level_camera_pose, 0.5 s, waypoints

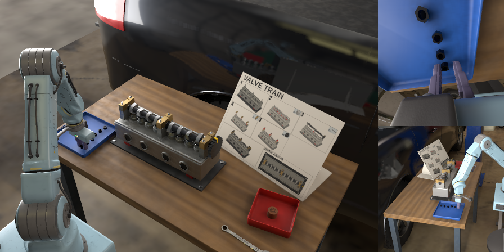R -428 1009 1099, 1 100 0, 82 -1 -57, 22. Base. Camera 1030, 0 64 77, 100 0 0
R393752525501600500582499443022 B500500500

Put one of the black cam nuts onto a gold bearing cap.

R393752525501600500582499442000 B500501500
